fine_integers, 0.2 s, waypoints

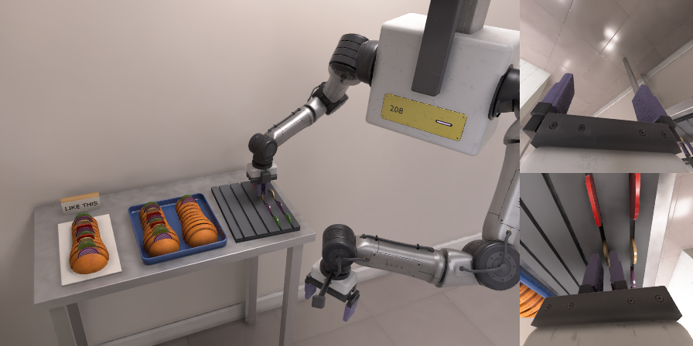R 110 -476 51, 0 0 -100, -85 53 0, 14. L 450 -3 106, 0 0 -100, 0 -100 0, 94. Camera 1164 311 917, -68 -51 -52, -62 78 4
10958,-47580,5052,15194,-27477,-19,1401,45026,-315,10629,-31414,-10,1,9400

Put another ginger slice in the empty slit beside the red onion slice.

10855,-47574,4152,15221,-27464,-2,1101,45004,-327,10631,-31415,-14,5,9400
